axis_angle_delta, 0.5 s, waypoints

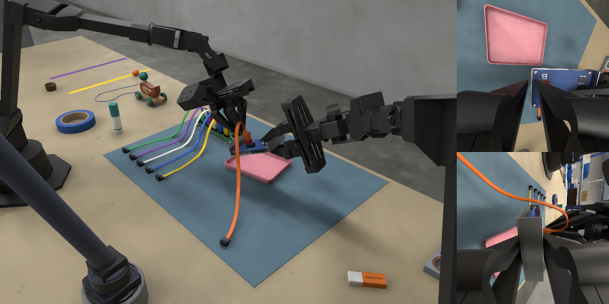R 393 -16 929, -10 88 -46, 1 47 88, 17. L 396 66 930, 8 -41 -91, 11 -90 41, 13. Camera -178 -422 1350, 63 57 -53, 66 -75 -3

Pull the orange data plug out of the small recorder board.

right position: 0.0 0.0 0.0; rotation: 0.38 0.27 0.88 0.2; gripper: 0.7
left position: 0.9 -1.9 1.0; rotation: -0.20 0.93 -0.30 5.4; gripper: 2.7
